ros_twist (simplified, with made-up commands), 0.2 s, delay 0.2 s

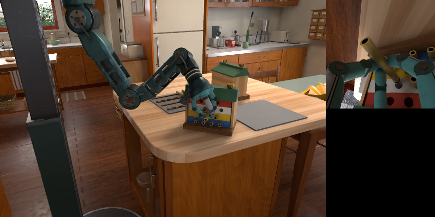R 472 -271 1017, 39 -9 -92, 24 97 1, 10, tips 0 -11 150, 17 10 153, -8 5 149. Base. Camera -23 -971 1377, 36 86 -37, 92 -40 -3

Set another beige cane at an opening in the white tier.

twist: {linear: {x: 0.008, y: 0.006, z: 0.004}, angular: {x: 0.09, y: -0.10, z: 0.05}}
gripper: {position: 0.000}
thumb: {thumb_x: 0.000, thumb_y: 0.000, thumb_z: 0.000}
index: {index_x: 0.005, index_y: 0.000, index_z: 0.000}
middle: {middle_x: 0.000, middle_y: 0.000, middle_z: 0.000}
cmd_vel: {linear: {x: 0.000, y: 0.000}, angular: {z: 0.00}}
